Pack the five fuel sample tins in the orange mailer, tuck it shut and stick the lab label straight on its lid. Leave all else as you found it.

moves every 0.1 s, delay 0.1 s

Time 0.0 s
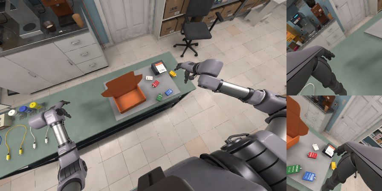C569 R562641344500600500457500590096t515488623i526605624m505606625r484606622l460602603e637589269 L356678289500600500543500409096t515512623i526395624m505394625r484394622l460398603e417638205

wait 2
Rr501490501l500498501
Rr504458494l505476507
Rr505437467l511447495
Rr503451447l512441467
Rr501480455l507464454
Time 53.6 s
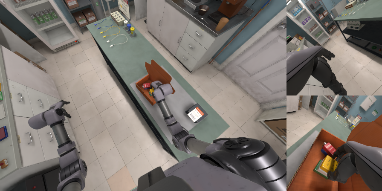C569 R523697339500600500459500591040t515520624i523574625m505574625r488542556l472539551e555652240 L357678290500600500542500409096t515512623i526395624m505394625r484394622l460398603e417638205

Rt501505500i500498500m500498500r500501500l500501500
R500503499t500499500i500501500m500501500r500499500l500499500
Rr500499501l500499501
Ri500501500m500501500
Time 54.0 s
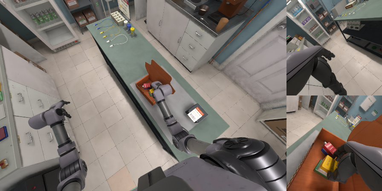C569 R523697339500600500459499591043t515518624i523575625m505575625r488542556l472539551e555652240 L357678290500600500542500409096t515512623i526395624m505394625r484394622l460398603e417638205

Rt500499500i500501500m500501500
Rt500497500i500503500m500503500
Rt500493500i501507500m500507500r500499502l500499502
Rt500495500i500505500m500505500r500499505l500499504
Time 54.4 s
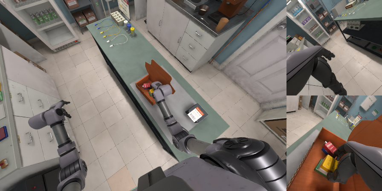C569 R523698339500600500459500591047t515516624i523578625m505578625r488542557l472539552e555652240 L357678290500600500542500409096t515512623i526395624m505394625r484394622l460398603e417638205

Rm500503500r500499505l500499505
Rr500499506l500499505
R500500500
Rr500500503l500500502
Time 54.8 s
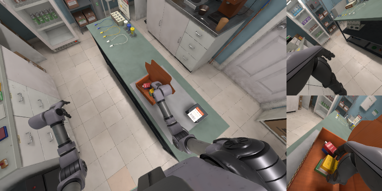C569 R523698339500600500459500591055t515512624i524582625m505582625r489540564l473538558e555652240 L357678290500600500542500409096t515512623i526395624m505394625r484394622l460398603e417638205

hold
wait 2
Lr501508501l500501501
Lr503538496l504520506
Lr505562470l511551497
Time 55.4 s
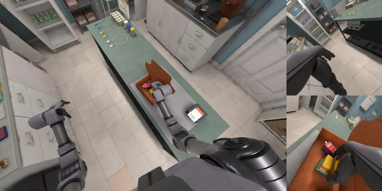C569 R523698339500600500459500591055t514512624i524582625m505582625r489540566l473538559e555652240 L357678290500600500542500409096t515512623i526395624m505394625r484400623l461400604e417638205

Lr504551450l512560470
Lr501525456l507538452
Lr500504475l502512465
Lr500500491l500500486
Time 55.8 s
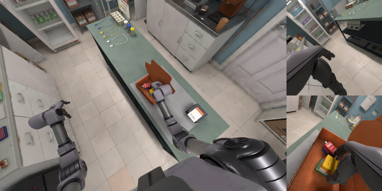C569 R523698339500600500459500591055t514512624i524582625m505582625r489540566l473538559e555652240 L357678290500600500542500409096t515512623i526395624m505394625r489461573l473464568e417638205

Lr500499496l500500495
R500497500 Lt500497501i500503501m500503500l500499497
R500493500 Lt500493501i499507501m500507500r500500499l500499498
R499485498499502500500t501497500i500504500m500503500 Lt500491501i499509501m500510500
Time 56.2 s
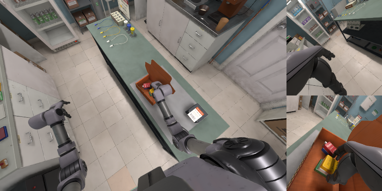C569 R523697339500600500459500591055t514512624i524582625m505582625r489540566l473538559e555652240 L357678290500600500542500409096t515511624i526397625m505396625r489460567l473463560e417638205

R498477494496504502500t501494500i501507500m500506500 Lt500490500i499509500m500511500
R497470489492508504500t500494500 Lt500490500i499509500m500510500
R497466485488513506500i500503500 Lt500490500i499510500m500510500
R497467483484517509500 Lt500489500i499510500m500510500
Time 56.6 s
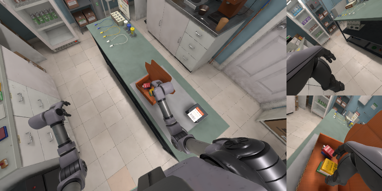C569 R522686335495600492467506594067t515506624i524588625m505587625r489540566l473538559e553652240 L357678290500600500542500409073t515497624i524410626m505409625r489460566l473462560e417638205

R498471482481519511500 Lt500489500i499510500m500511500
R500475484480520511500 Lt500489500i499510500m500511500
R501479487478520511500 Lt500490500i499510500m500511500
R503481490478520511500 Lt500491500i499505500m500505500
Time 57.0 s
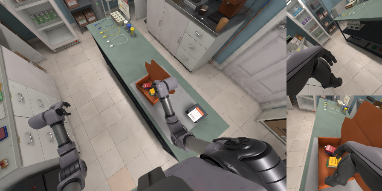C569 R520673326471590467495533594068t515505624i524588625m505588625r489540566l473538559e555651246 L357678290500600500542500409043t515482624i523424626m505425625r489460566l473462560e417638205

R504482491478520511500 Lt500498500i500505500m500505500
R504485491477520511500 Lt500497500
R503485491477520512500 Li500504499
R503484490477520511500 Lt500492499i500505499m500504499r500500498l500500498
